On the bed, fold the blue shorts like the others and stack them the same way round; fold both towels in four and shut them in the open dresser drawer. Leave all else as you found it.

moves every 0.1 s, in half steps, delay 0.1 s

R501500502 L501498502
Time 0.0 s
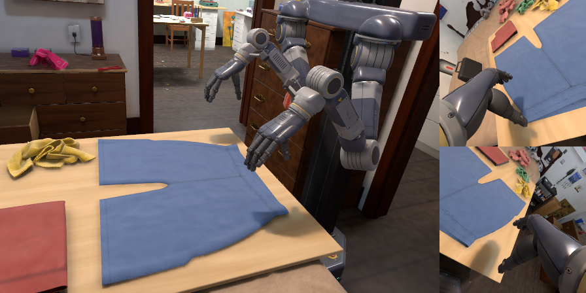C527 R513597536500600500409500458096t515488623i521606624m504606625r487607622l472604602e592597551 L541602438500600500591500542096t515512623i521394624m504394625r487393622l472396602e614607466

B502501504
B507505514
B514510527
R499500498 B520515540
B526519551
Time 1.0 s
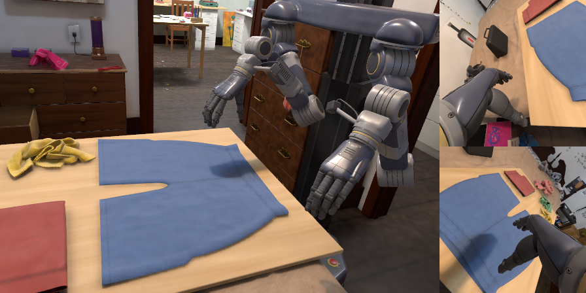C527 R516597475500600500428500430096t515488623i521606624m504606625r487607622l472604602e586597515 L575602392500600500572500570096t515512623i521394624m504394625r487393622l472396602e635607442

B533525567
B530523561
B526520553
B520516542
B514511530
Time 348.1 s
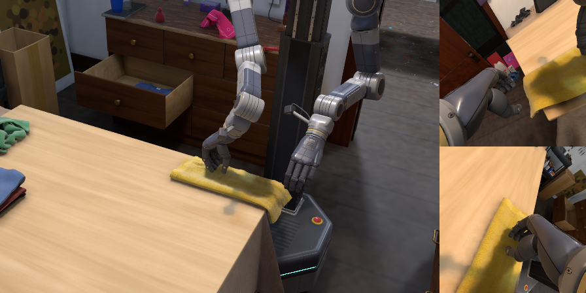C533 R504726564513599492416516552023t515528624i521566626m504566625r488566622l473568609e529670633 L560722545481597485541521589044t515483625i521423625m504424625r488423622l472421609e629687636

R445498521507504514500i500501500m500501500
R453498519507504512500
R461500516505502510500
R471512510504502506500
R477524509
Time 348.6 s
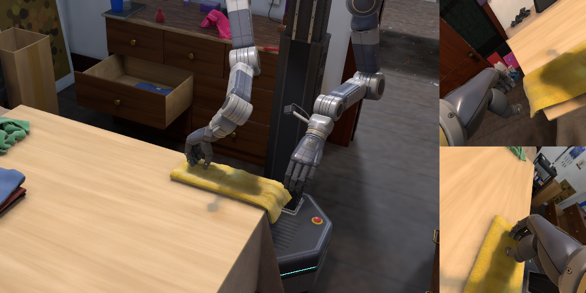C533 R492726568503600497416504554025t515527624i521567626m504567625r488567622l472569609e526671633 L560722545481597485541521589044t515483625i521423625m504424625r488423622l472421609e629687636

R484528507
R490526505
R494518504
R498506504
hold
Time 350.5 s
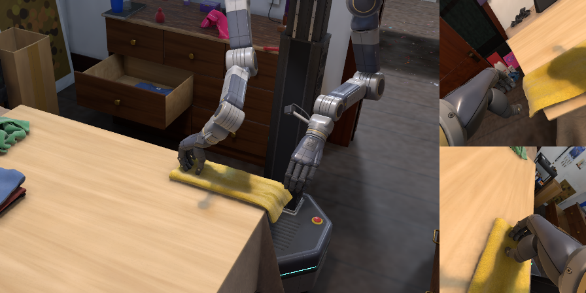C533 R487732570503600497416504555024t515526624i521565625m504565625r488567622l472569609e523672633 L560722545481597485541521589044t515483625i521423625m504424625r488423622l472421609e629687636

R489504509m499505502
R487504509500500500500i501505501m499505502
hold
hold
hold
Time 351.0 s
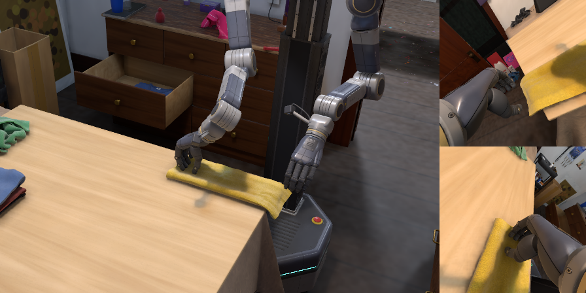C533 R486732571503600497416504555025t515527624i521566626m504566625r488567622l472569609e523672634 L560722545481597485541521589044t515483625i521423625m504424625r488423622l472421609e629687636

R496502506m500505501 L504498500498504500500t500501500m500499500l500499500
R496498506 L508498500498508500500i500499500r500499500
R498494504i500504500 L510498499496510500500
R500492504 L512496499494512500500t500501500i500499500m501499500r500499500l500499500
R500488504 L516498499494514502500
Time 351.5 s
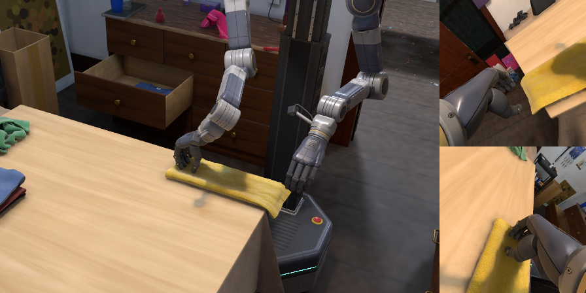C533 R485731571503600497416504555026t515528624i521569626m504569626r488567622l472569609e523673634 L561722545481597485545523586045t515483625i521423625m503423625r487422622l473420609e633686635

R500486504t500499500i500499500m501500500 L516496499494516502500t500502500i500499500m500498500r500499500l500499500
R500484504i500497500m500497499 L518496499494516502500l500499500
R500484504i500497500m500496499 L518496499494518502500i500498500r500498500l500498500
R500484502 L520498499492518502500m500499500
R500482504i500499500 L520498499492520502500t500502500i500498500m500499500r500498500
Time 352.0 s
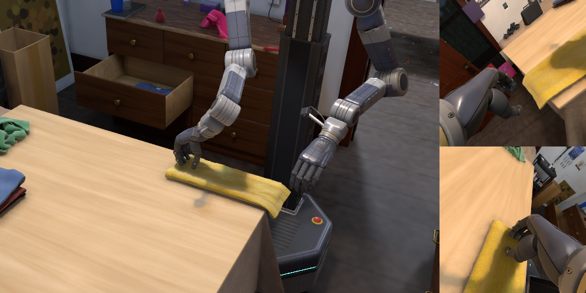C533 R485727572503600497416504555026t515527624i521568626m504568625r488567622l472569609e523673635 L566721544477596482559528576049t515485625i521421625m504421625r487420621l473418609e650678628

R500480504 L522498499492522502500m500499500l500499500
R500480504 L522498499492522502500i500498500m500498500l500498500
R500480506 L522498501492522502500i500499500r500499500
R500480506r500501500 L520498501492522502500t501501500i500499500
R498484506500496502500 L516500501494516502500r500499500
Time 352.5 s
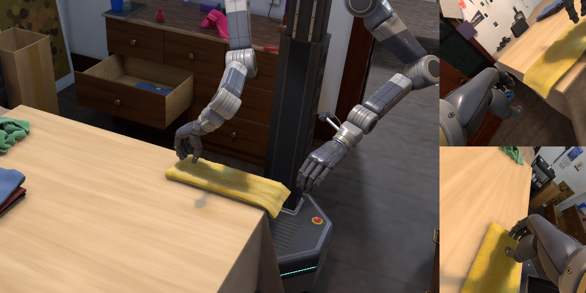C533 R485722572503600497416504555025t515527624i521567626m504567625r488567622l472569609e523674636 L572721543472594480573535559053t515487625i521419625m504419625r487419621l472416609e667655608

R498488504500492502500 L514498501496510504500t500501500
R498490506500492502500 L510496499496506504500e501438448
R498490506500492502500 L510496499496506504500e501482488
R500488506500490502500t500499500i500501500m500501500l500501500 L510498503496508504500e504502506
R500482508498480504500 L516496501496508508500e507508516
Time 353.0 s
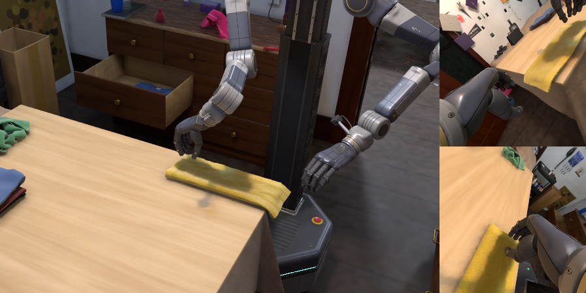C533 R485719573501600497413502549026t515527624i521567626m504567625r488568622l472569609e524675638 L576721542467592478577539551054t515488625i521419625m504419625r487418621l472416609e669642598

R497480512498468508500t500498500i500501500m500502500r500501500l500502500 L522500505497510510500e509514525
R497478516500464508500t500499500m500501500 L526504509497512510500e509512525
R495476518500464508500t500499500i500501500m500501500r500502500l500502500 L524504507497512510500e505508516
R495476520500464508500t500499500 L524502505495510510500
R493478524500464508500t500498500i500502500m500501500 L526502507495510510500
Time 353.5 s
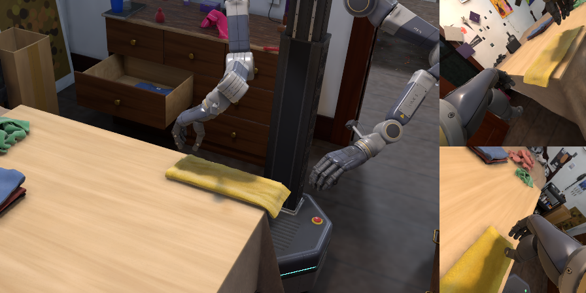C533 R484713576495600496402496520029t515525624i521568626m504569625r488570622l472572609e523683650 L582721543457588479577548541054t515488625i521419625m504419625r487418621l472416609e672645604

R493476526498464508500m500501500r500501500l500501500 L526502509495512512500e501510512
R492476528498464508500i500502500m500502500r500501500l500501500 L526502509495512512500e499514514
R490476529500464508500t500499500r500501500 L524502509495510510500e499516514
R490478531500466508500t500499500r500501500l500502500 L524504509495510510500e497516512
R490478531500466508500t500499500m500501500r500501500 L523504511497510510500e495518512
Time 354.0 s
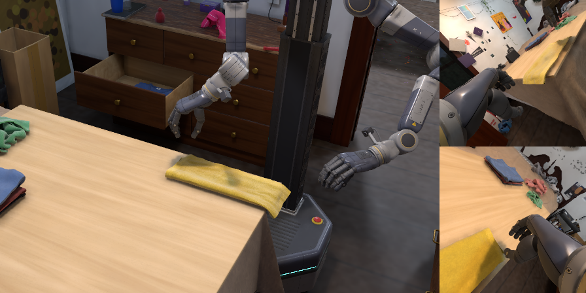C533 R482706583490599492402489485033t515523624i521571626m504571625r488571622l472573609e520688666 L588722545446582481576558531054t515488625i521419625m504419625r487418621l472416609e672648608

R490478531500466508500t500498500i500501500m500501500r500501500 L521502511497510510500e493520512
R488480533498468508500r500501500 L519504513495510510500e493518510
R488480533498470506500i500501500m500501500r500501500l500501500 L519504513496510508500e494516508
R490480533500472506500r500501500 L519504513496508508500e494514508
R490480531500472506500t500499500i500501500m500501500r500501500 L519504513498508508500e492516506
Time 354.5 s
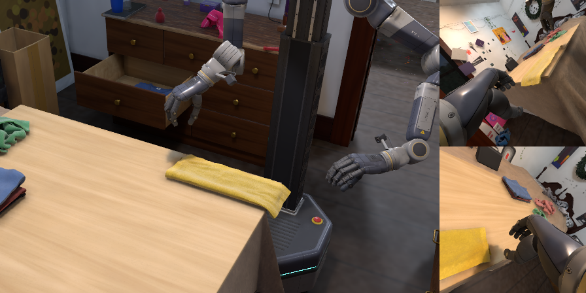C533 R479701591486598487412482456036t515521624i521572626m504572625r487573622l472575609e517690681 L594723548437576483573565522054t515488625i521419625m504419625r487418621l472416609e670653612

R490482531500474506500r500501500 L517504513498508508500
R488484529500476506500t500499500i500501500m500501500r500501500l500501500 L515504513498508508500
R490486528498478506500 L513504513498508506500
R490486528498480504500t500499500i500501500r500501500 L511502511498506506500
R491486526500480504500 L509502511498506506500
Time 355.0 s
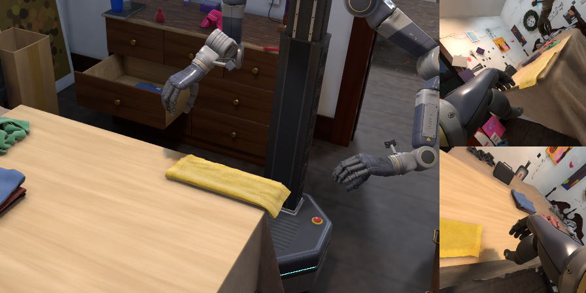C533 R476696598483597483426476437038t515520624i521573626m504574625r487574622l472576609e517689694 L599724551431571486569571515054t515488625i521419625m504419625r487418621l472416609e668656612

R493488524500482504500m500501500l501501500 L509502511498506506500
R493490522500486504500 L507502510498504504500
R495492518500488502500l500501500 L508502508498504504500
hold
R498498504
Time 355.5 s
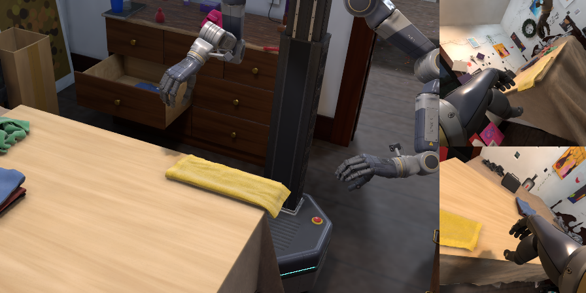C533 R475693604483597481437474427039t515520624i522574626m504574625r487575622l473577609e518688700 L601725553427567488566574511054t515488625i521419625m504419625r487418621l472416609e667658611

hold
hold
B500501499
B499504491
B498511478
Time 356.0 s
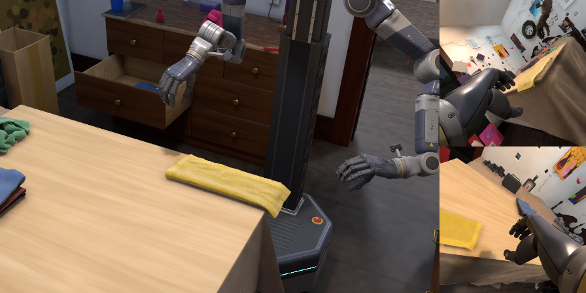C533 R474693604483597481436474427039t515520624i522574626m504574625r487575622l472577609e519688700 L601725553427567488566574510054t515488625i521419625m504419625r487418621l472416609e667658610

B497518464
B496525451
B496530441
B495534434
B495536430
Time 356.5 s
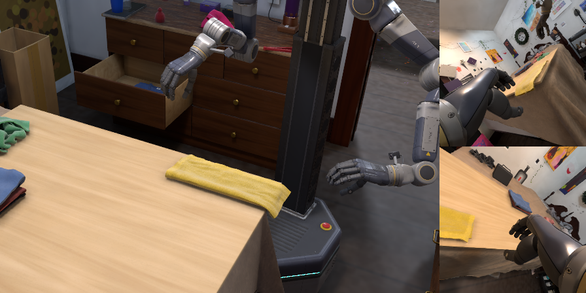C533 R475693618480597484425474440039t515520624i522574626m504574625r487575622l472577609e537688705 L591725546426567501567574499054t515488625i521419625m504419625r487418621l472416609e665657587

B495536429
B496534431
B496532436
B496528444
B497522455
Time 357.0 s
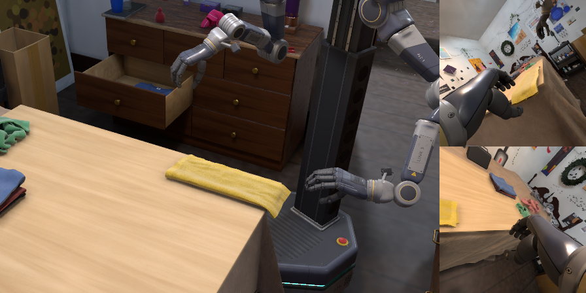C533 R481693637477597490411474461039t515520624i522574626m504574625r487575622l472577609e563688706 L574725538429567521564574481054t515488625i521419625m504419625r487418621l472416609e657658560

B498516468
B498509483
hold
hold
hold
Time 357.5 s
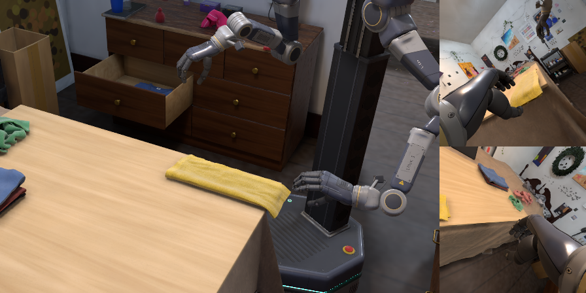C533 R484693643476597492409474469039t515520624i522574626m504574625r487575622l472577609e569688705 L568725537431567526563574476054t515488625i521419625m504419625r487418621l472416609e654657554

hold
hold
hold
hold
hold
